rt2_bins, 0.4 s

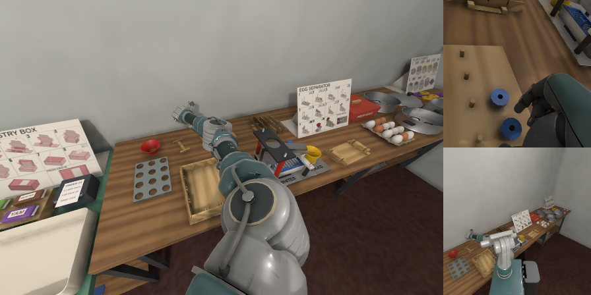R 451 -652 37, 5 -24 -97, -98 -20 0, 28, tips 15 17 125, 15 77 125, 6 43 74, -10 40 66, -21 39 59. Base. Head -65 45. Camera 88 -80 625, 30 -64 -71, -91 -42 0

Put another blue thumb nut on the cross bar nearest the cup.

0 127 128 121 128 128 128 181 128 128 128 128 128 128 128 128 128 128 128 128 128 128 128 128 128 128 128 128
